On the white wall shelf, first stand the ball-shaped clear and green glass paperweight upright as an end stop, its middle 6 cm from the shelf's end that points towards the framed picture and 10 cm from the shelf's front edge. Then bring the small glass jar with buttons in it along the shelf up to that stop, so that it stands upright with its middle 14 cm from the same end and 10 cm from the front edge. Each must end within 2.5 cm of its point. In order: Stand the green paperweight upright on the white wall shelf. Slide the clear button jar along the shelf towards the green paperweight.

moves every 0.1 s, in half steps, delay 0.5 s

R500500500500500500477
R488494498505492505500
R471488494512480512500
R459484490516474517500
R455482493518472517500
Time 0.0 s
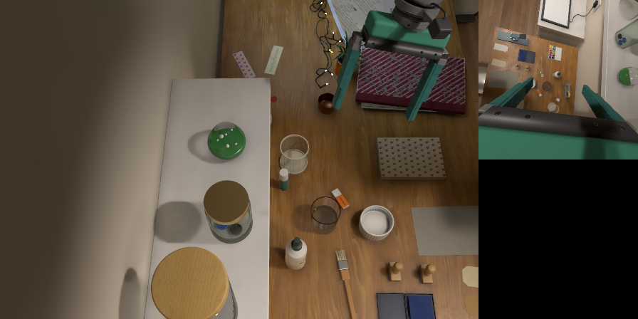C561 R545704382476589462403477507128e623694463

R455482493520472517500
R455484491520470515500
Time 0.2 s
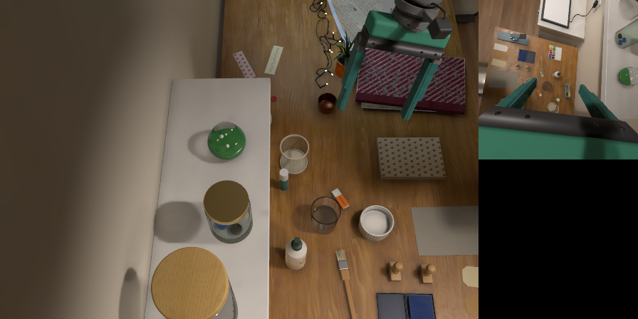C561 R545704382476589462403476506105e623694463

R457484491520470515500
R455484493520472515500e479476466
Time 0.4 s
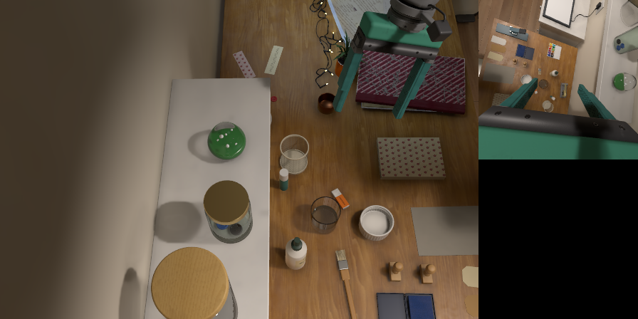C561 R541702381474590464404471496105e621693461

R455482493520472515500e481474467
R455484493520472515500
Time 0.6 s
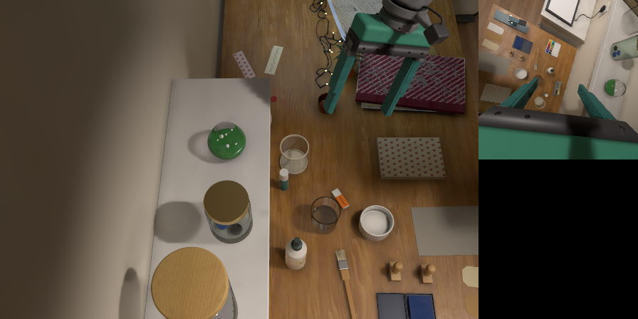C561 R537700381473590467407466484105e617691457

R455484493520472513500
R455484493520470513500
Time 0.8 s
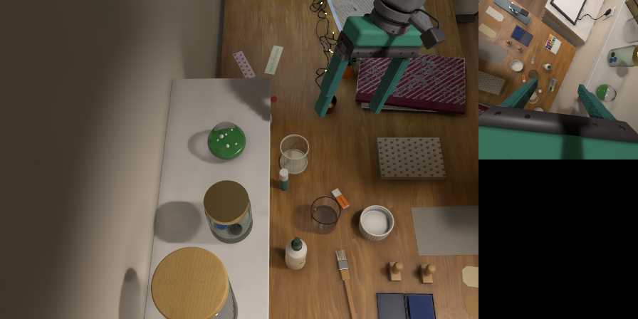C561 R532698380471591470412463471105e614689453

R455484491522470513500
R455486493523472511500
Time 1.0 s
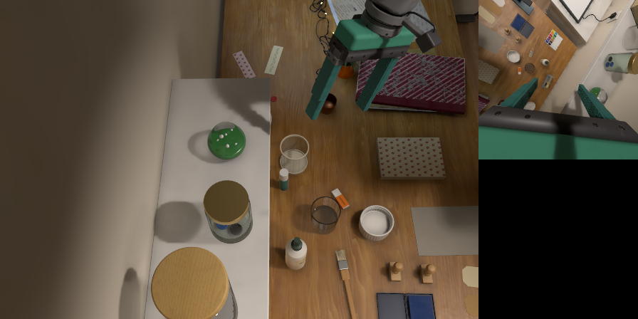C561 R527697379469591474418460459105e611687449

R455488491523472511500
R453488493523472511500e484478459
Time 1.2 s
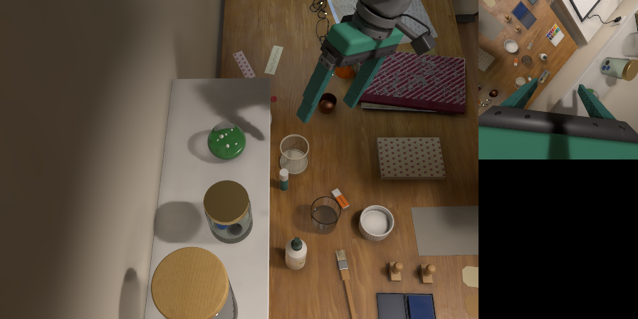C561 R522695378467592477425460448105e609684445

R453486493523472509500
R453488493523470509500
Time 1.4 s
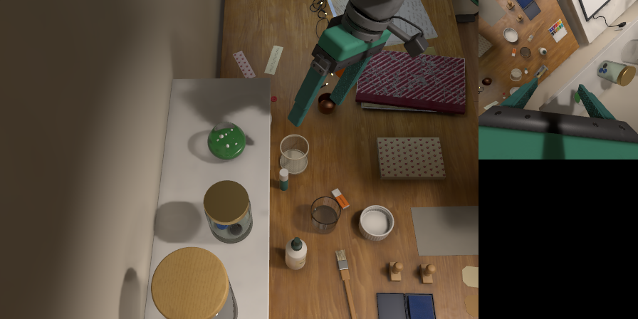C561 R517693377466592480434461436105e606683441

R453492493523470509500
R455492493523472509500
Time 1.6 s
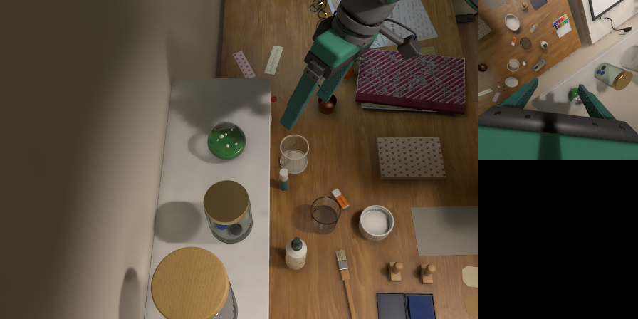C561 R512692376464592484442464427105e604681436

R453496493523472508500
R452498495525472508500
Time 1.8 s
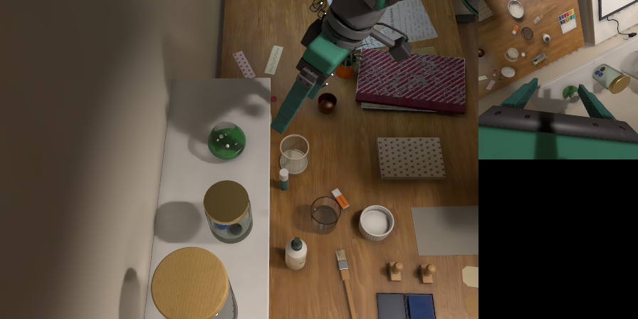C561 R508691375462592487452469418105e602679432

R452506495525472506500
R456512495525472506500
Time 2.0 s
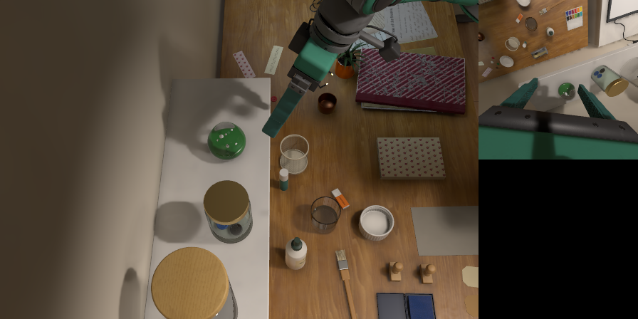C561 R503689375461591490463475411105e600677427

R466516497518478505500e491500476
R480514499508490503500
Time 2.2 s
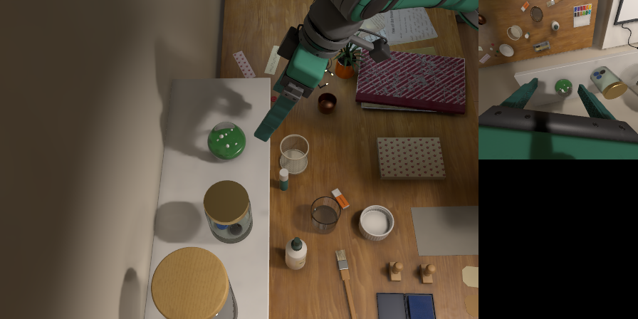C561 R498689374459591494473481405105e598676422

R492508501
R496504499
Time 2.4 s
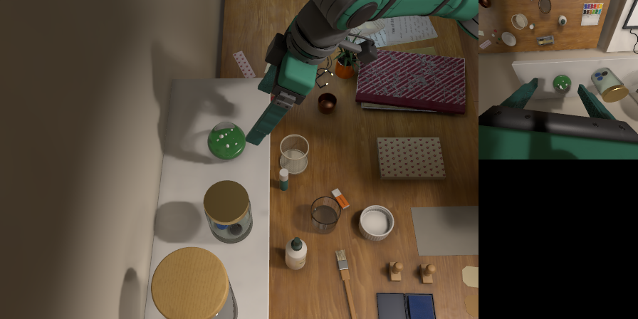C561 R493689373457590497484490402105e596675416

hold
hold
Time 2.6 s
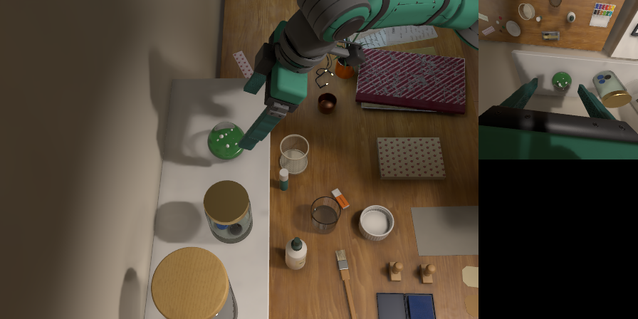C561 R488691373456590501495498400105e594675412

R498504500
R481528489
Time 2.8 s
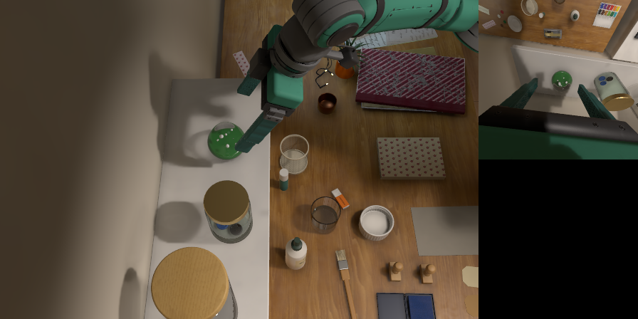C561 R486692372456590501497500400105e593675410

R464554481
R460566484
R466560495
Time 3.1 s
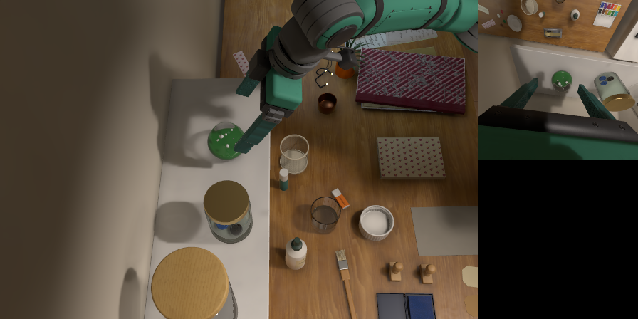C561 R486692372455590501497500400105e593675410

R478540499
R490520500
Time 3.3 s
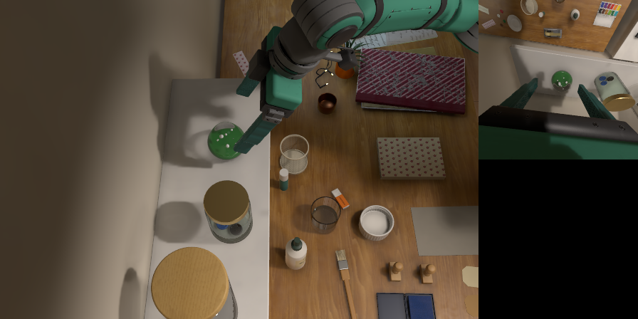C561 R486692372455589501497500400105e593676411

hold
hold
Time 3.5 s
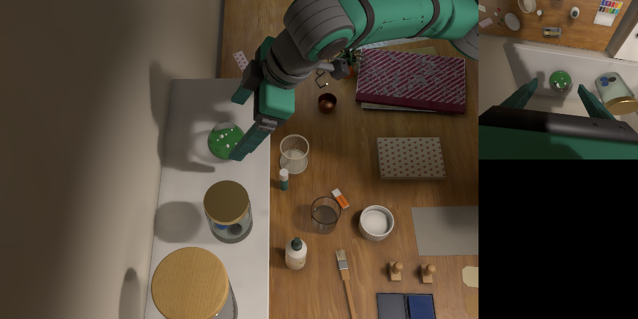C561 R482698370456590501497500400105e591679408

R500500498
hold
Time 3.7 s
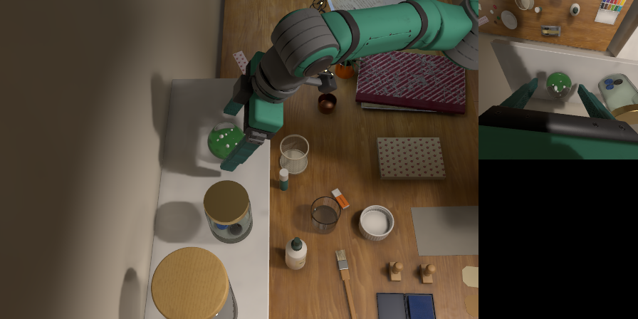C561 R479705370456590501497500400105e589683407

R500500500500500500460
R500500500500500500460
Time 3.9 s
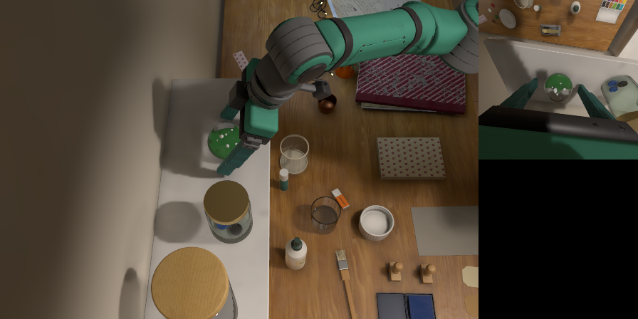C561 R478707370455590501497500400105e588684407

R500500500500500500460
R500500500500500500490
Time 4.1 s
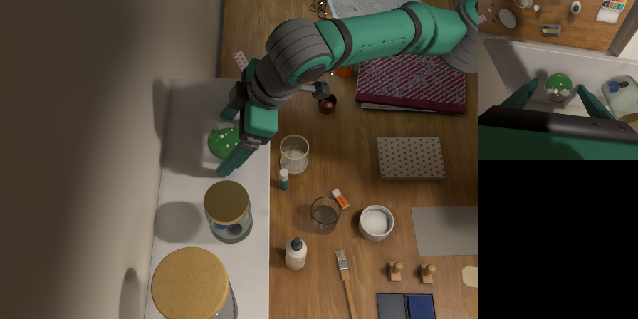C561 R477707370455589501497500400105e588684407

R500498500500500500490
R500492500500500500490
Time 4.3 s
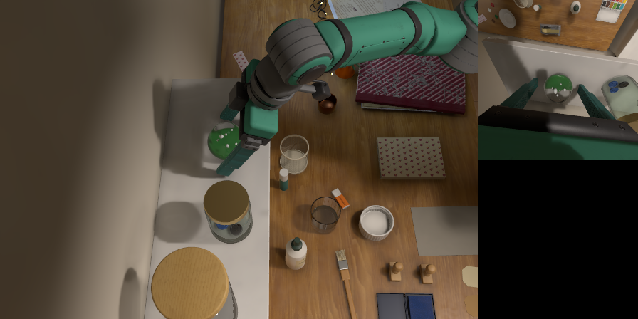C561 R477707370455589501497500400104e588684407

R500486500
R499476504e506480489
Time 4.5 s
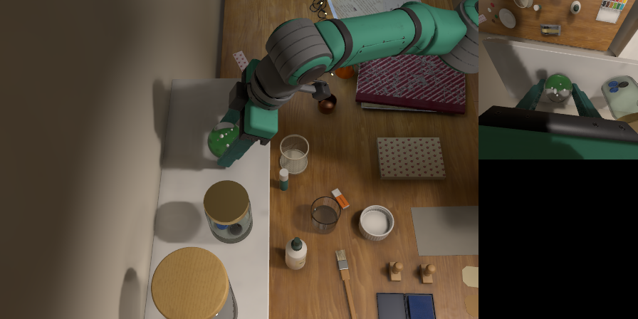C561 R477707370455589501497500400069e588684407

R499474508
R499478508
hold
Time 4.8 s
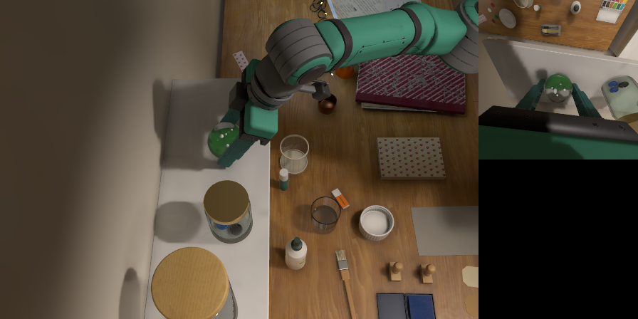C561 R477707370455590501497500400069e588684407

hold
hold
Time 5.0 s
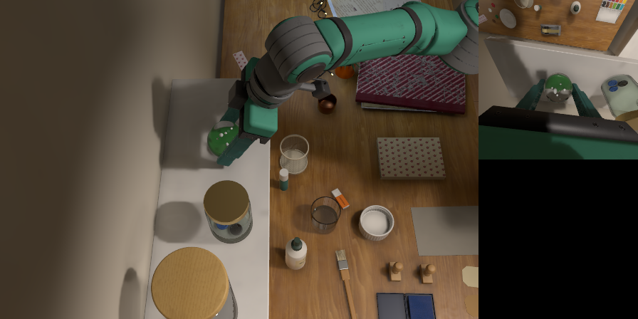C561 R477706370456590501497500400069e588684407

R492494537
R485492573
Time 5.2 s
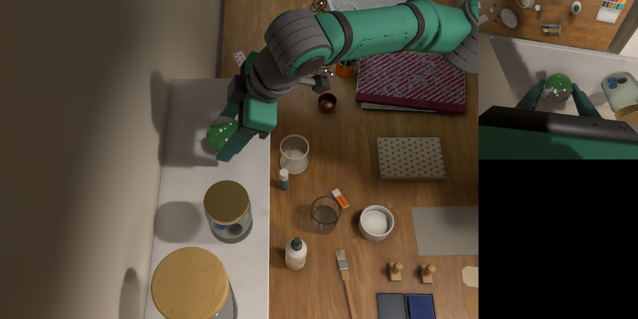C561 R477703371456590501497500400069e589681405

R481494598
R480502594
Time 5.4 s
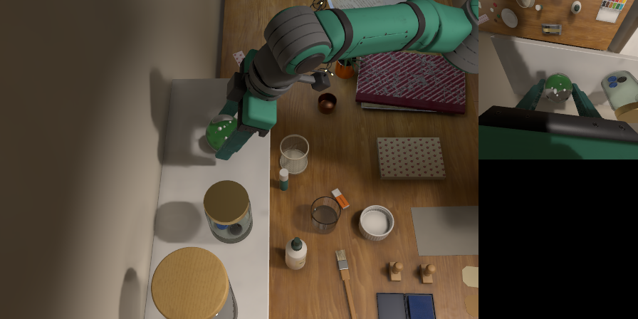C561 R477703371456590501497500400069e589681405

R484516577
R491526547
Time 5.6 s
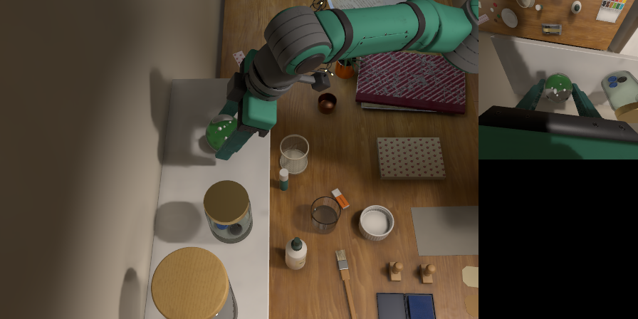C561 R477703371455590501497500400069e589681405

R497522522
R499512506e504502513
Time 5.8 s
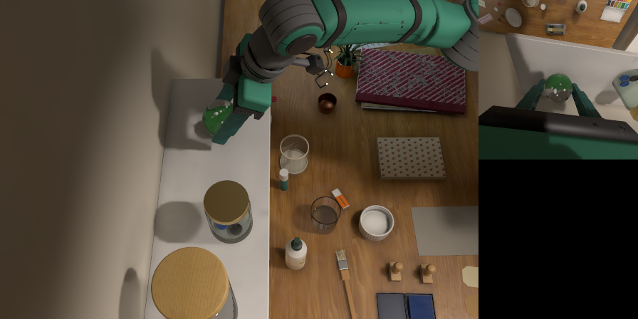C561 R475702381456590501497499400069e589681406

R500502500
hold
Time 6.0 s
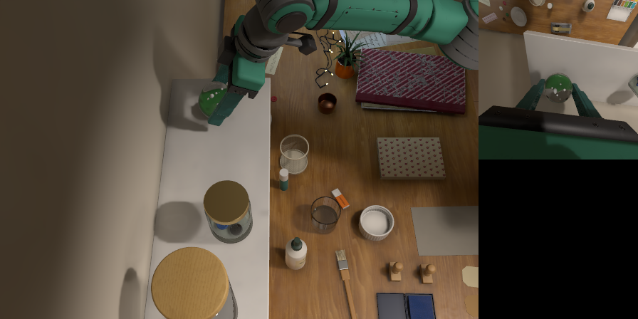C561 R473703391456590501497499400069e589682407

hold
R500502500500500500535
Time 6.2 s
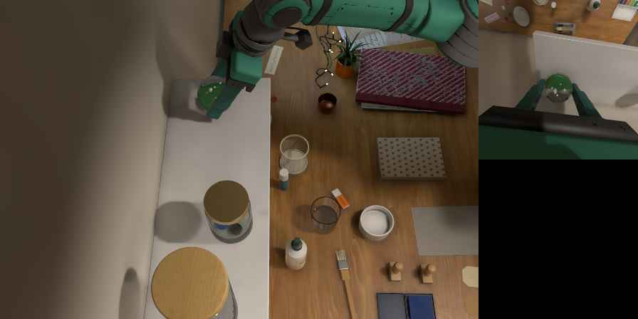C561 R472706395455590501497500400069e589684410

hold
hold
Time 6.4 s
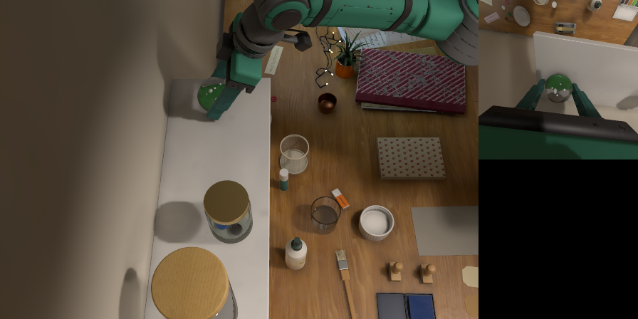C561 R472707395455589501497500400069e590684412

hold
R502496500
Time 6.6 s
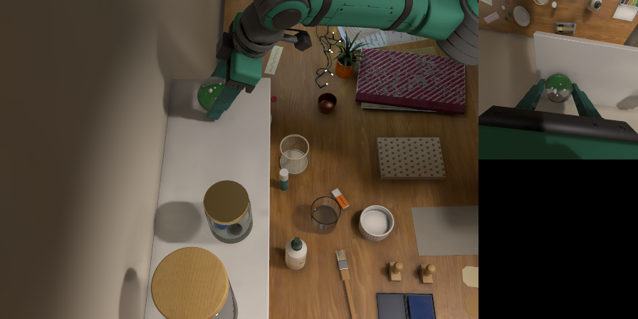C561 R472707395455589501497500400069e590684412

R512476500
R525450498
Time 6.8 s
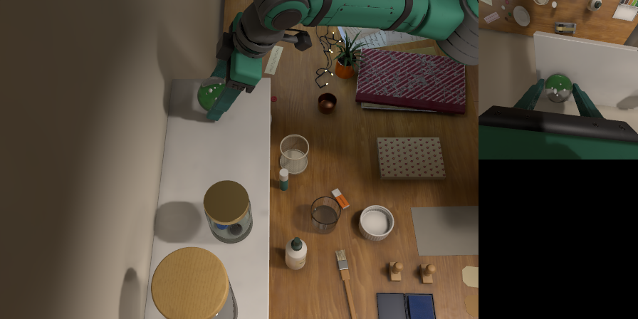C561 R472707395455589501497500400090e590684412

R535426493500496502500
R543414486500490502500
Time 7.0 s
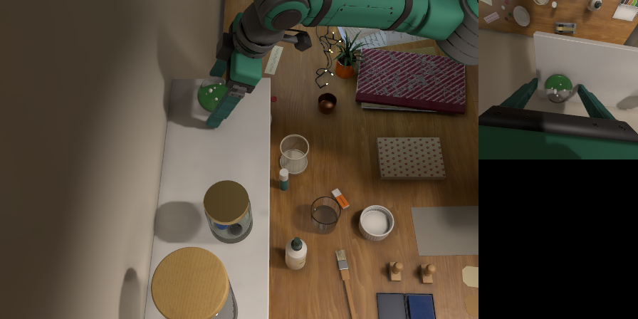C561 R472708395455589501497500400104e590684412

R543416470500488502500
R540426447500488502500e518456489
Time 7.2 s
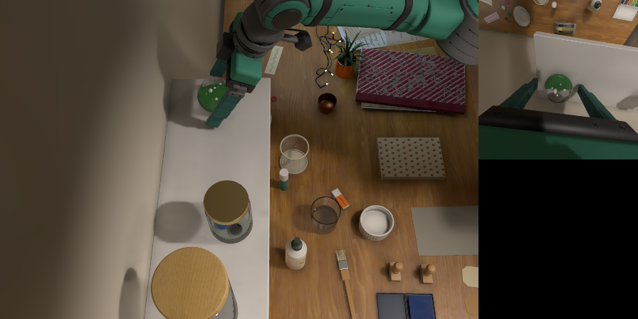C561 R472707395455589501497500400104e590684412

R532442424500488502500
R526458409500488502500
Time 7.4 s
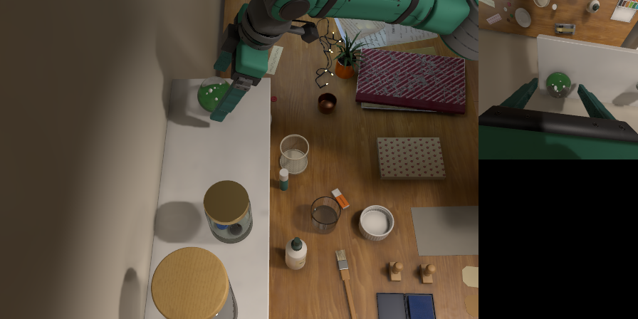C561 R475701395455589501497500400104e591682412

R517474399500488502500
R513480397499488504500
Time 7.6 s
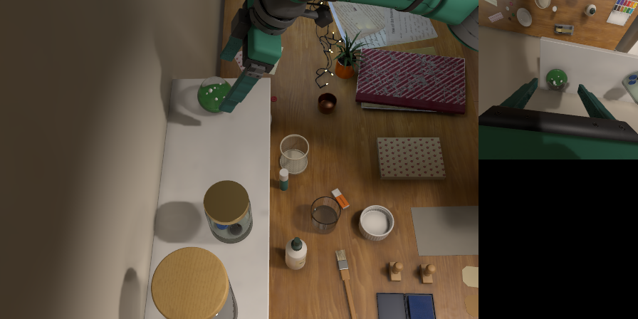C561 R480691393454589499501499400104e593678414

R510488394499488504500e493492463
R508494394500488502500e492492456
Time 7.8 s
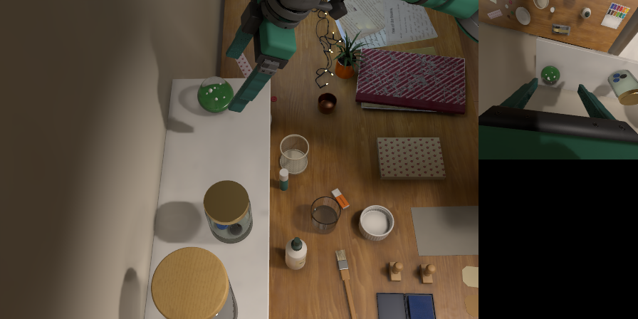C561 R484683387453588497506500400104e595673413

R506498392500488502500e491496452
R502500395499488504500e489500454
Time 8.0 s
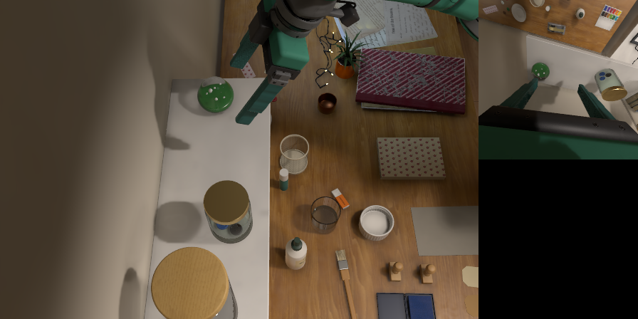C561 R487680376453588495510500401104e596671410

R500506407499490504500
R497510425500492502500
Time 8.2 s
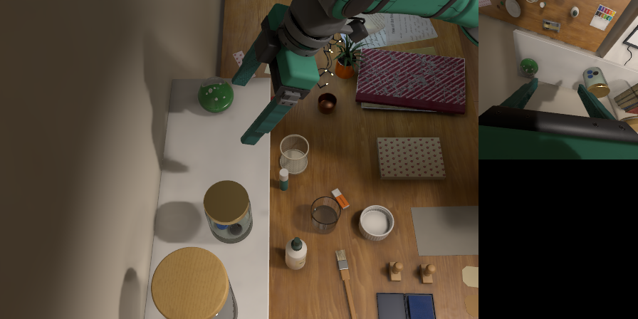C561 R488678365452587493514500401104e595670406

R495512453498494502500
R495508479
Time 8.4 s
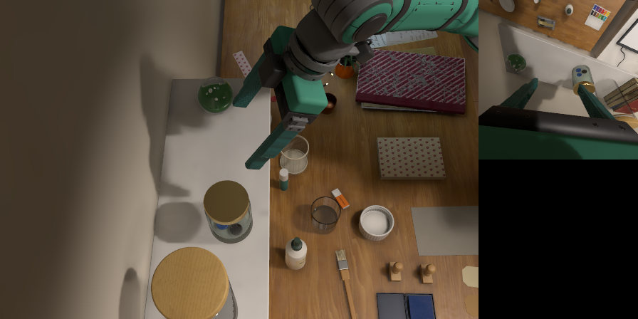C561 R489677354452587491519500402104e594669402

R496506497
R498502498500500500500
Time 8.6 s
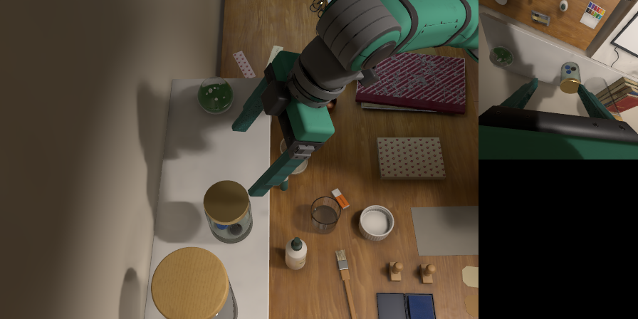C561 R489678343451586489523500403104e593669396

hold
hold
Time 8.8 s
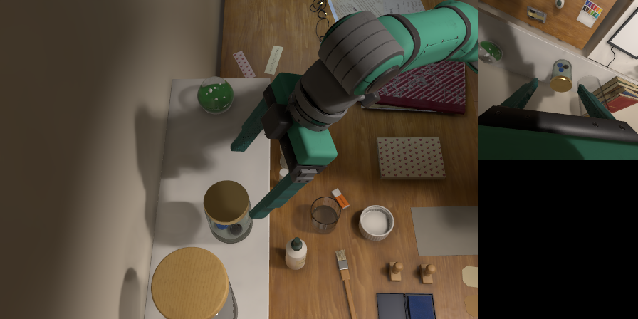C561 R489679335451586487525500403104e592670392

R482530495
R463560490
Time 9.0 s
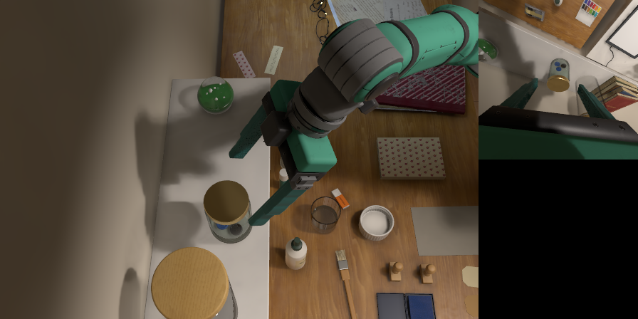C561 R489680334450586486526500403104e591671391

R455572489
R465558491e487528494
